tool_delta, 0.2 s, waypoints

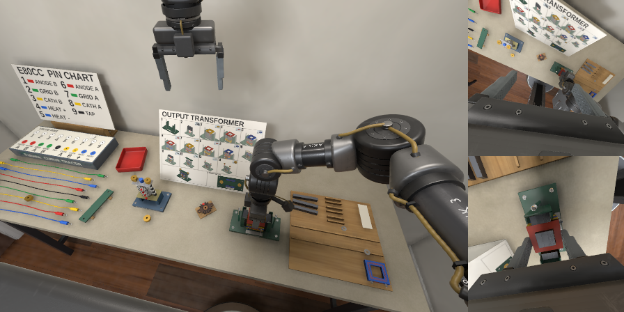R 78 659 317, 0 100 0, -20 0 -98, 58. L -92 240 439, 0 100 0, 100 0 4, 110. Base. Camera 739, 0 74 67, 100 0 0

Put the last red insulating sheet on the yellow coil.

R500500507500500500515 L500500500 B500500500
